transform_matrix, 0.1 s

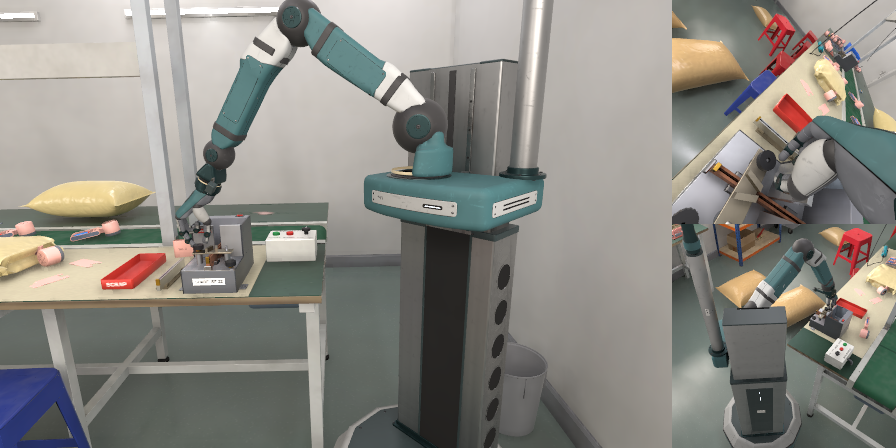R 375 -459 116, -18 7 -98, 66 -73 -18, 5, tips 9 36 121, 15 69 125, 6 44 74. Base. Camera 787 543 419, -64 -72 -25, -74 67 -2
matrix: 0.727 0.662 -0.182 0.375 0.681 -0.729 0.074 -0.459 -0.084 -0.177 -0.981 0.116; gripper: 0.005; thumb: 0.009 0.036 0.121; index: 0.015 0.069 0.125; middle: 0.006 0.044 0.074
base: 0.000 0.000 0.000

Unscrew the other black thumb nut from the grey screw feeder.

matrix: 0.715 0.673 -0.192 0.369 0.694 -0.715 0.078 -0.433 -0.085 -0.190 -0.978 0.118; gripper: 0.014; thumb: 0.015 0.026 0.124; index: 0.015 0.068 0.125
